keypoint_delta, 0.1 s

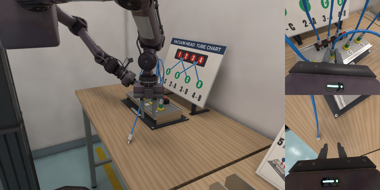R 24 362 700, 1 99 -12, 100 -1 2, 32. L 6 370 1016, 81 58 -11, -13 0 -99, 15. Base. Camera 478, 0 37 93, 100 0 0

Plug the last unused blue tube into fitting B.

R500500500 L500509500501501514498501486 B500500500
